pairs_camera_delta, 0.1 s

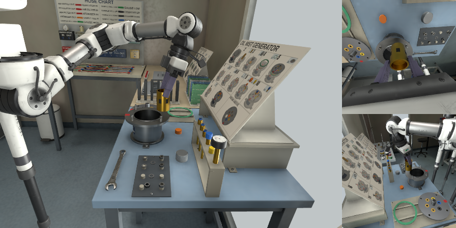R -22 -79 669, -36 88 30, 23 40 -89, 47. Camera 1237, 5 -92 -40

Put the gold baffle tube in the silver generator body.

position x=-41 y=-1 z=+10 rotation rx=+0.0 ry=-0.4 rz=+0.9 grip=-4
